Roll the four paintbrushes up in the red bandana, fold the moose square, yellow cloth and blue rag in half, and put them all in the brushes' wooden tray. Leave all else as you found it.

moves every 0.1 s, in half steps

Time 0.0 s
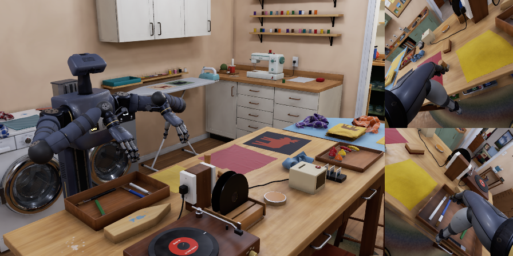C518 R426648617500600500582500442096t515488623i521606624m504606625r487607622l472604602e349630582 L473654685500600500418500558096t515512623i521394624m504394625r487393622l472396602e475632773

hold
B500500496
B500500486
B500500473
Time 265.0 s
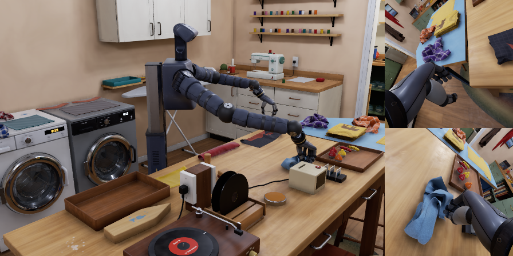C518 R629677658499600499581501559000t513548623i522552625m504550625r487551622l472553609e538615664 L624668843500600500404500527041t515481625i521425625m504425625r487425621l473423609e536613897

Rt503515493i499488496m500496498
Rt502509495i499492497m500498499
R498500500500498500500t501498499i500501500m499505501r500506501l499506501
R496500500500496500500t500481502i500515502m499512502r500514501l498514501
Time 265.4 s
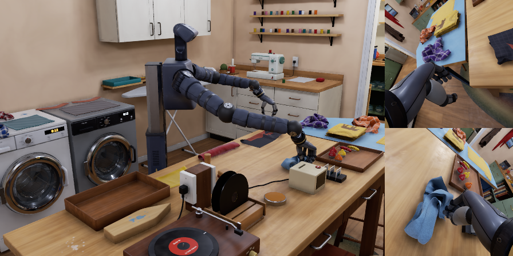C518 R629677658499600499581501559000t513549621i523550625m503550625r487553622l472554609e538615665 L624668843500600500404500527041t515481625i521425625m504425625r487425621l473423609e536613897

R496498500500496500500t500474502i502523502m498522502r500517500l500515500
R496498498500496500500t500473502i500519501m500517501l501514499
R496498498500496500500t500485500i499511499m501511499r500509499
R496500500500496500500l501506500
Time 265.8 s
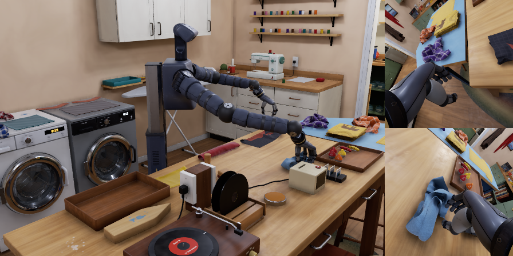C518 R628676658499600499579501562035t513521623i523572627m503571626r487570622l472572609e538615665 L624668843500600500404500527041t515481625i521425625m504425625r487425621l473423609e536613897

R496500500500494498500t501499500i499501499
R496502498l500501500
R496508498500498500500t501501501
R498516500
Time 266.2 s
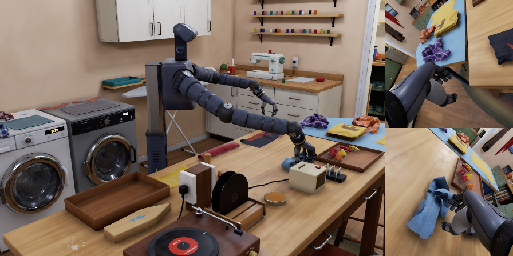C518 R628677657500600499577500564038t514520624i522573626m503573626r487573622l472575609e538616665 L624668843500600500404500527041t515481625i521425625m504425625r487425621l473423609e536613897

R500522502i499499500m501499500
R500522502
R500520500
R500516498
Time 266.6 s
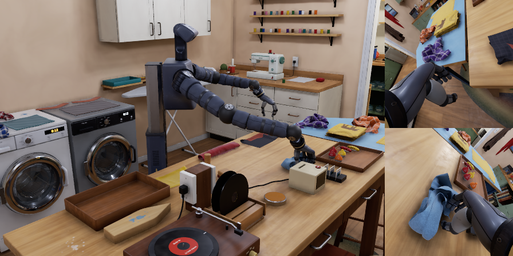C518 R628682657500600500577500564037t515521624i521572626m504572626r487573622l472575609e539617667 L624668843500600500404500527041t515481625i521425625m504425625r487425621l473423609e536613897

R500510500
hold
hold
Ri500499500m500499500r500499500l500499500
Rt500505500i500495500m500495500r500495500l500495500
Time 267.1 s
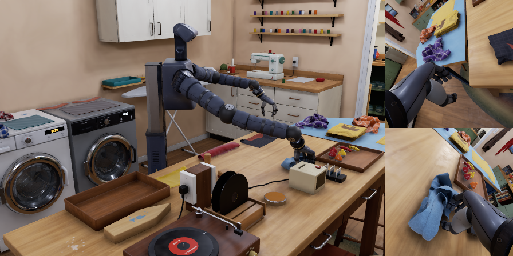C518 R628682658501600500577500564035t515521624i521571625m504571625r487573622l472574609e540618667 L624668844500600500404500527041t515481625i521425625m504425625r487425621l473423609e536613897

hold
Rt500505500i500495500m500495500r500495500l500495500
Rt500504500i500495500m500495500r500495500l500495500
Rt500504500i500495500m500495500r500495500l500495500
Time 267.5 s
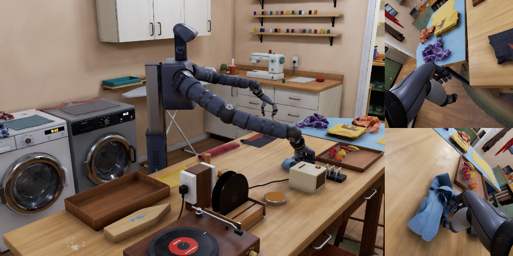C518 R628682658501600500577499564024t515527624i521566626m504565625r487566622l472568609e540618667 L624668844500600500404500527041t515481625i521425625m504425625r487425621l473423609e536613897

Rt500504500i500494500m500495500r500495500l500495500
Rt500504500i500494500m500495500r500495500l500494500
Rt500504500i500494500m500495500r500495500l500494500
Rt500504500i500494500m500495500r500495500l501494500
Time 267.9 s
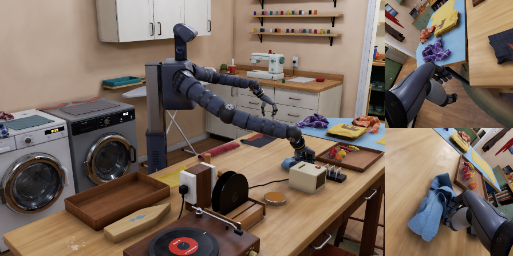C518 R628682658501600500577499564013t515531624i521560626m504558625r487559622l472560609e540618667 L624668844500600500404500527041t515481625i521425625m504425625r487425621l473423609e536613897

Rt500504500i500494500m500495500r500495500l501494500
Rt500505500i500493499m500495500r500495500l500494500
Rt500505500i500493499m500495500r500495500l500494500
Rt500505500i500494499m500495500r500495500l500494500
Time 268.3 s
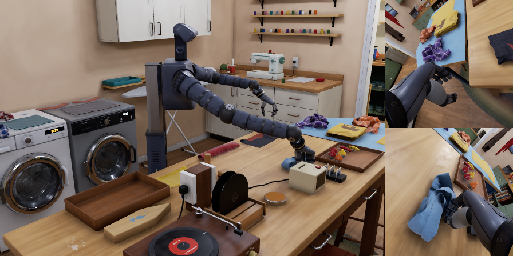C518 R628682658501600500577500564003t515536625i521554626m504553625r487554622l472554610e540617667 L624668844500600500404500527041t515481625i521425625m504425625r487425621l473423609e536613897

Rt500506500i500494499m500495500r500494500
Rt501507500i500494499
Rt501511497i499494498m500497499
Rt503525490i498486494m500492496
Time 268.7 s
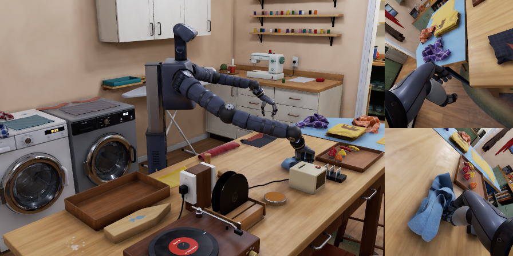C518 R628682658501600500577500564000t514537626i522551626m504550626r487547622l472549609e540617667 L624668844500600500404500527041t515481625i521425625m504425625r487425621l473423609e536613897

Rt505537482i497480491m501488494
Rt506539480i498479490m501488494
Rt506539480i497480490m502489494
hold
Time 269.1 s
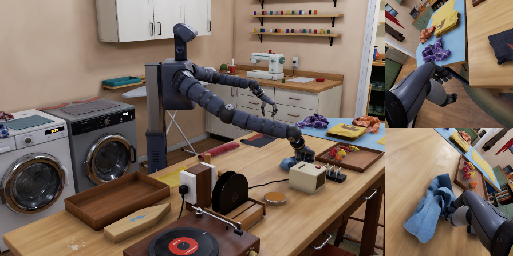C518 R628682657500600499577500564000t514540625i521548625m506548626r487547622l472549609e540617667 L624668843500600500404500527041t515481625i521425625m504425625r487425621l473423609e536613897

hold
hold
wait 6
R500500500
R500492500
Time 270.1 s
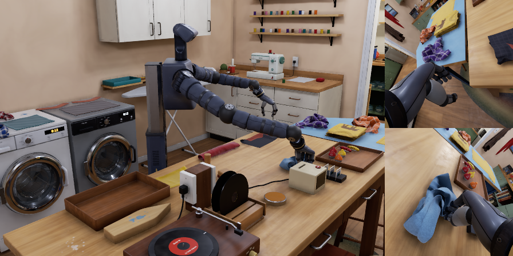C518 R628682657500600499577500564000t514540625i522548625m506549626r487547622l472549609e540617667 L624668844500600500404500527041t515481625i521425625m504425625r487425621l473423609e536613897

R498480500
R496468500
R496458500502502500500
R496452502502504500500
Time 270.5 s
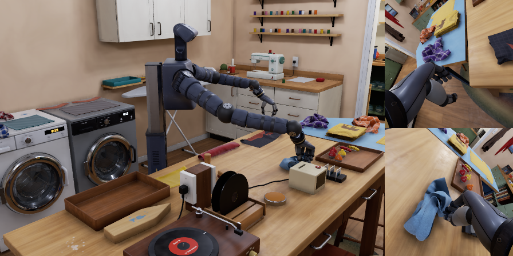C518 R627674657500600500578500563000t514540625i522548625m506549626r487547622l472549609e537615664 L624668843500600500404500527041t515481625i521425625m504425625r487425621l473423609e536613897

R494450502500506500500e474476469
R490450503500506500500
R488450505500508500500
R486450507500510500500
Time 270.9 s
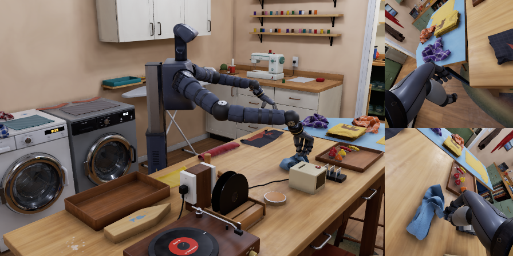C518 R625663658500600499581500559000t514540625i522549625m506549626r487547622l472549609e531611657 L624668843500600500404500527041t515481625i521425625m504425625r487425621l473423609e536613897

R481452509502512500500
R479454509502512500500
R479454511500512500500
R479454513500514500500
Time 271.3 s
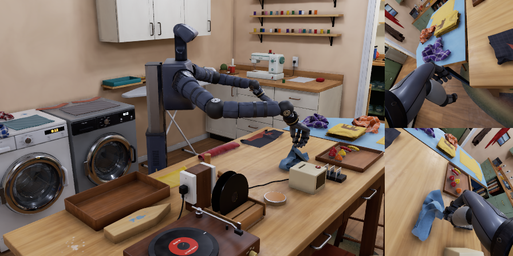C518 R621653661500600500586500551000t514540625i522549625m506548626r487547622l472549609e523607651 L624668843500600500404500527041t515481625i521425625m504425625r487425621l473423609e536613897

R477456513502516498500
R475456511502516498500
R473458513502516498500
R471458512502516496500
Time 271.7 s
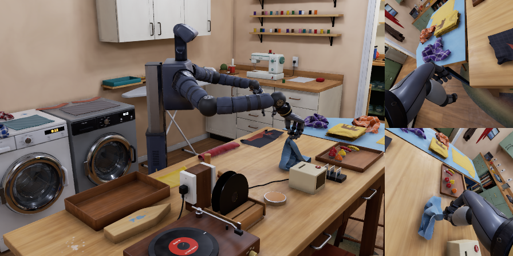C518 R615643663502600501592498539000t514541625i522549625m506548626r487547622l472549609e515602647 L624668843500600500404500527041t515481625i521425625m504425625r487425621l473423609e536613897

R471462514502516496500
R471464514502516496500
R473470513502516496500i497482491
R475474511502514496500
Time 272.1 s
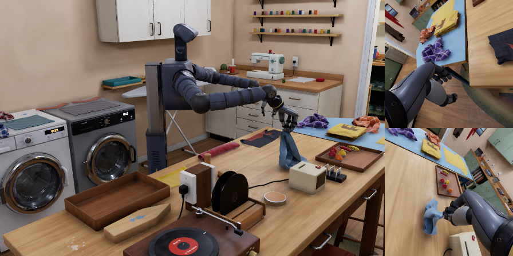C518 R609636666505600502596494528000t514541625i521547625m506548626r487547622l472549609e507598643 L624668843500600500404500527041t515481625i521425625m504425625r487425621l473423609e536613897

R479478511500510496500
R483482509500508496500
R488488505502508496500
R492492504502506498500
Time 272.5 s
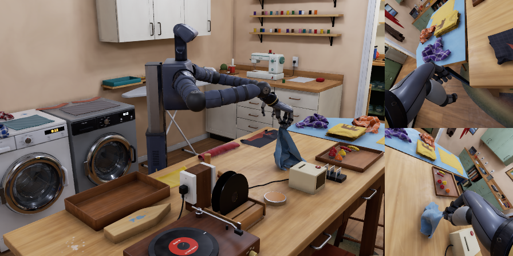C518 R606632668509600502597491521000t514541625i521548625m506548626r487547622l472549609e502595642 L624668843500600500404500527041t515481625i521425625m504425625r487425621l473423609e536613897

hold
R498498500
hold
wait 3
R500500500500502500500
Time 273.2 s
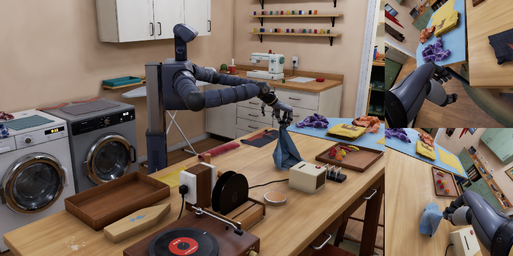C518 R605632668508600502597491521000t514541625i521548625m506548626r487547622l472549609e501595642 L624668843500600500404500527041t515481625i521425625m504425625r487425621l473423609e536613897

hold
hold
R500500502
R502500504
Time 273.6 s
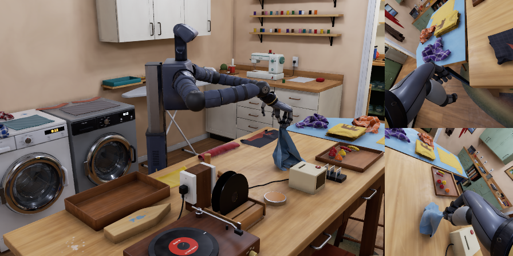C518 R605632668508600502598491520000t514541625i521548625m506548626r487547622l472549609e501595642 L624668843500600500404500527041t515481625i521425625m504425625r487425621l473423609e536613897

R504500504 L500500498 B500500498
R504498504498498500500 L500500496 B500500496
R504498504 L502500492500502500500 B500500493
R506500506 L505500488 B500500491
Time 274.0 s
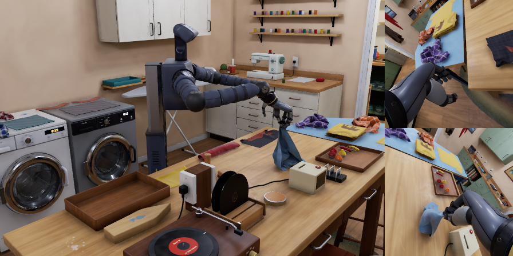C518 R605632667508600501598492520000t514541625i521548625m506548626r487547622l472549609e501595642 L625668840500600500404500529041t515481625i521425625m504425625r487425621l473423609e538613896

R508500508502498500500 L505500488500502500500 B500500490
R511500513502496500500 L502500492 B500500489
R517500519500496498500 L502500494500502500500 B500500487
R519500523500496498500 L502500494 B500500486
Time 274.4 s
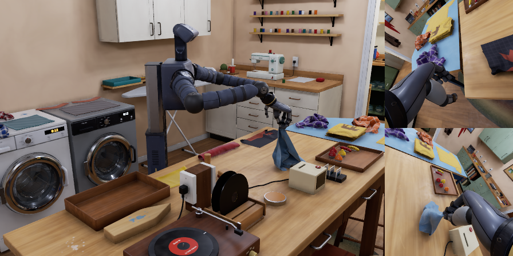C518 R604632666509600502598491519000t514541625i521548625m506548626r487547622l472549609e499597641 L628668832500600500406500533041t515481625i521425625m504425625r487425621l473423609e543613892

R519498523500496500500 L502500492 B500500484
R521498527500494500500e526502505 L500500492500502500500 B500500483
R524500529500494500500 L500498492 B500500482
R526500531500494500500 L502498494 B500500481
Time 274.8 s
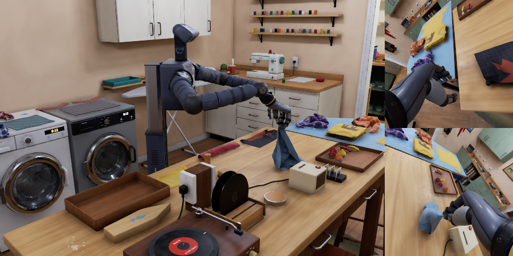C518 R603632665509600502598491518000t514541625i521548625m506548626r487547622l472549609e498598641 L631668823500600500408500539041t515481625i521425625m504425625r487425621l473423609e549614888

R528500534500494500500 L502500494 B500500479
R530500536500492500500 L500502494500502500500 B500500478
R532500538500492500500 L500500496 B500500478
R534500540500492500500 L500500498 B500500478
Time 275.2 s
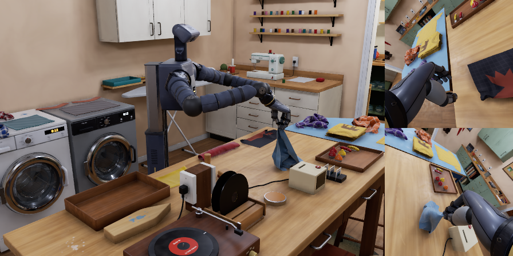C518 R602632664508600502598491517000t514541625i521548625m506548626r487547622l472549609e498601642 L634668810500600500411500546041t515481625i521425625m504425625r487425621l473423609e557614881

R534500542500492498500 L500500498 B500500477
R536500542500492498500 L500500496 B500500477
R536498542500490500500 B500500476
R536498544500490500500 B500500476
